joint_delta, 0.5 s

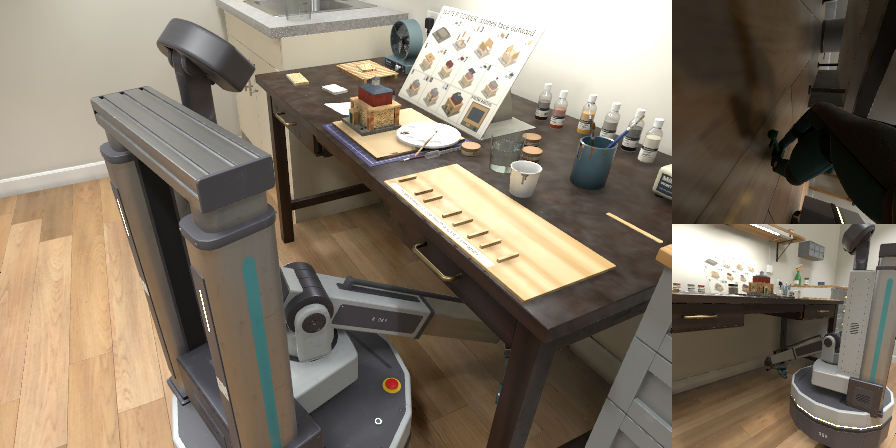R joints 20 62 290 -43 -100 73, 538 -310 14, -71 15 -69, -21 -98 0, 0, tips 15 34 122, 16 60 122, 7 32 75, -8 29 69, -17 31 61. Torso joints 21. Base. Camera -417 -711 1267, 53 65 -54, 77 -64 -2

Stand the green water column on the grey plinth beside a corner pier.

R499510493499492494500t501512496i502489497m500500498r500501497l501500499 B500500500
